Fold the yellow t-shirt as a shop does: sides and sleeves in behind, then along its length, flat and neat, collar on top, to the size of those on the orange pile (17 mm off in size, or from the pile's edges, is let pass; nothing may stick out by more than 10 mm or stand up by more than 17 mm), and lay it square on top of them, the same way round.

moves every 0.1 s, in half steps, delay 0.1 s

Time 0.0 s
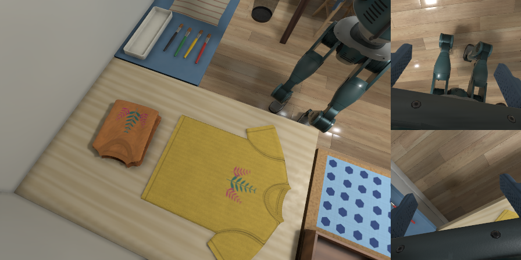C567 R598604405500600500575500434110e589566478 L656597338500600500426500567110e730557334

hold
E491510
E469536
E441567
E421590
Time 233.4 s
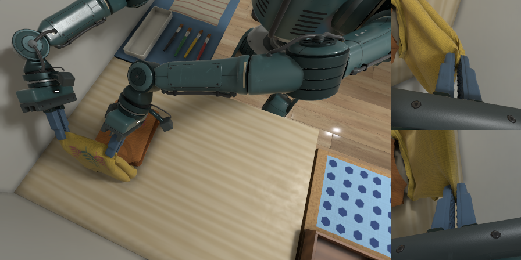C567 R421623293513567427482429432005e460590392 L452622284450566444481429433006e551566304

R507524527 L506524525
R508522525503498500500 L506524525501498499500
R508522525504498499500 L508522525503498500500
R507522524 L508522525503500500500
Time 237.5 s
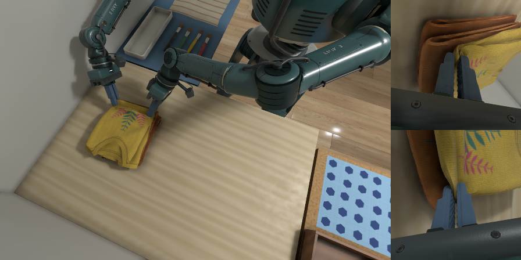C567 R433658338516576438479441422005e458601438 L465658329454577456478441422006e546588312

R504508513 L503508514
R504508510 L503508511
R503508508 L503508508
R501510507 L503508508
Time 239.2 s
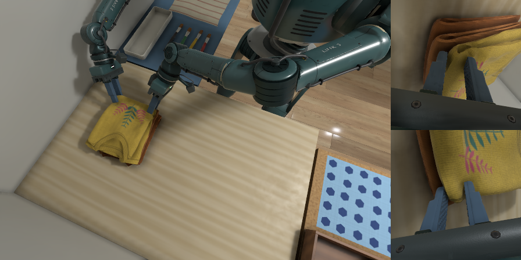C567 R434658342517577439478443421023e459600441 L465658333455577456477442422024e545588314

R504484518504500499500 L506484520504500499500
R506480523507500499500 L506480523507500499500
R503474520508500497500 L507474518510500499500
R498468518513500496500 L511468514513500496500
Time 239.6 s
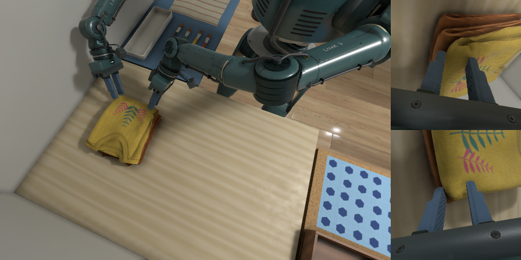C567 R435655346518579442477445419028e459597444 L467655337455579459477445420028e545587314

R497462520516500496500 L513462513516500496500
R497460520518500496500 L513462516517500494500
R497466517516500496500 L511466514516500496500
R497474511513500496500 L508474511513500496500
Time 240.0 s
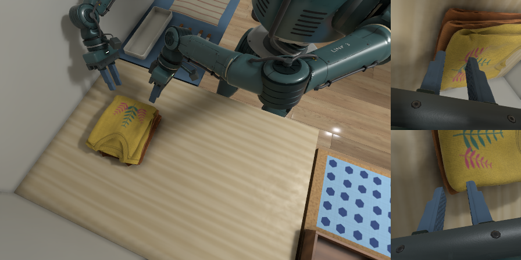C567 R435647350520584450476455414028e458594444 L469647340457584468476455414028e547583309

R499486507 L504484504
hold
hold
R500500500
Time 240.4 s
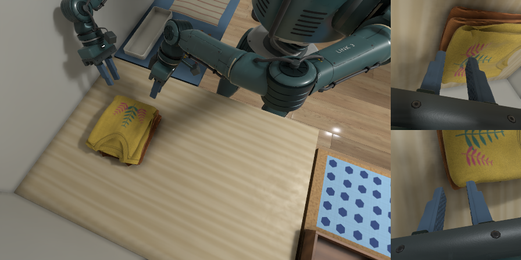C567 R434643352522587455475461412028e457592443 L470643342459587472475460412028e548581308

R500498500500500500504 L500500500500502500500
R501494499 L501498496500506500500
R503488497500498500508 L503492489499512499503
R501480496501498499500 L503486480497520497500
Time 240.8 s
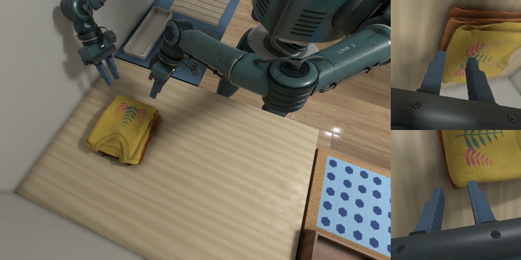C567 R434643352522587455475461412032e457592443 L470643341459587473473460412028e548581307

R503474494501500499504 L503484475496526496500
R503472494 L504484470496528496500
R503472494501500499504 L503484472496528496500
R504472493 L503486472494528497500
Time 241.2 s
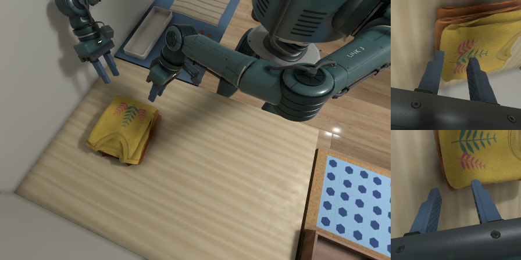C567 R435638351522587456475461411041e457591442 L471640336456587478457458420031e552578301

R503474492501498499505 L503488472493528496500
R503474492 L504490470494528494500
R503474492501500499505e496488490 L503492469496528496500
R503474492e496488490 L502496470494528497500
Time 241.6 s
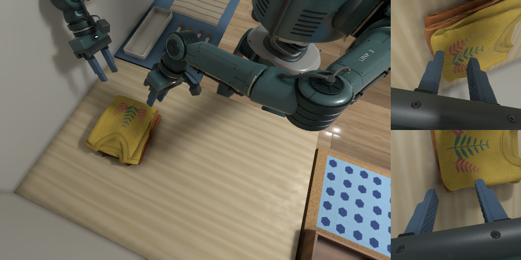C567 R436631349524587457476462411054e456590440 L472637329455588484439457434031e556576296

R501476490501500499506e497488492 L500496469493528499500
R501478490e496490487 L500496469492528500500
R501476490501500499506e496496484 L500498469492528500503
R503478489e496494484 L500498469493528499500
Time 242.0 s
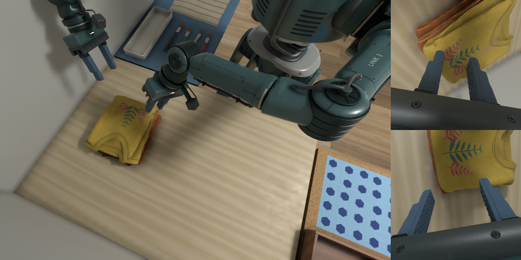C567 R436626347524587458475463410065e455587438 L472636323453587489426454451031e561575291

R500478486501498499506e496492482 L499498467493528499500
R500478486e496492482 L499498465493528501500
R500478486501500499505e496496479 L499500465493526501500
R500478486 L499500465492526500500
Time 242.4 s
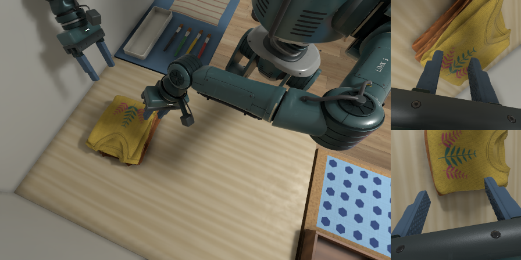C567 R436621344526587459476465410077e454586434 L472635316451587494418451470034e565576287

R499480487501500499506 L497500463492528500500
R500480486 L497500463493528501500
R500480486501500499505 L497502460496528504500
R499480484503500497500 L496506459497528506500
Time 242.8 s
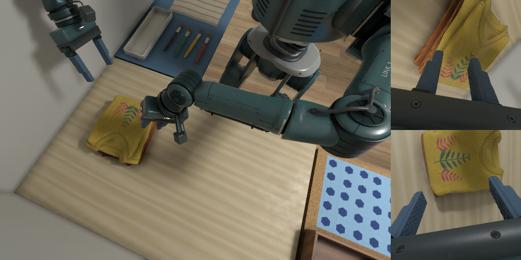C567 R436617341526588460475466409088e454585430 L471635308449586499414449490034e569577284

R500480483503500497506 L496512456497528506500
R499480482 L497516455497528506500
R499482484503500500503 L496518456497528506500
R497484486 L496518459497526506500
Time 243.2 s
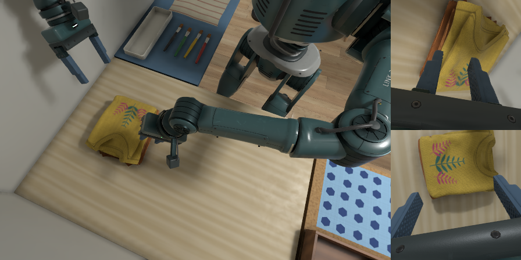C567 R436613338528588461475468409098e453583425 L470638298446584509416446508034e573581280

R499488487501500499500 L496518465497522506500
R499492490 L497512475499516504500
R499494493 L497508483499510504500
L500504492499506501500
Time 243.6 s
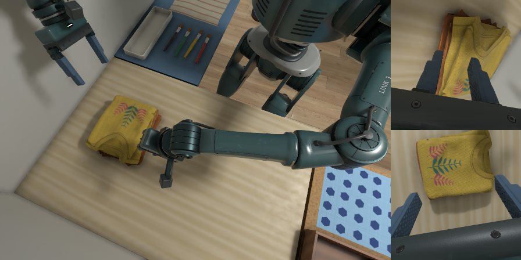C567 R436610335528588462475469408098e453582421 L470641292445582515420443520034e574587280

R500498500500500500503
hold
hold
hold
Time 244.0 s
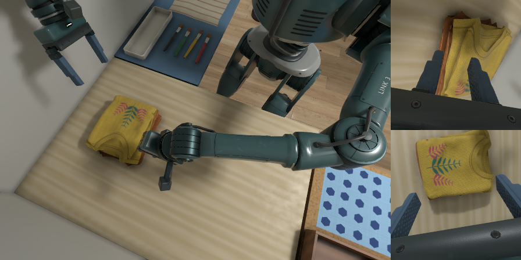C567 R436610335528588462475469408101e453582420 L470641291445582516421443522034e575588280

hold
L497504500501500504500
L496510499503500508500
L496516499504500516500
L494520497506502520496
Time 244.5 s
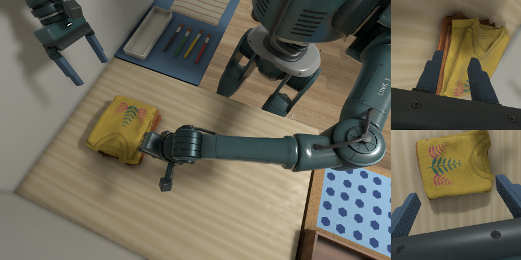C567 R436610335528588462475469408101e453582420 L469643291442579517423439522034e575589280

L494520497506502520500
L493522499506502520500
L493522499506502520500
L493520499506502520496
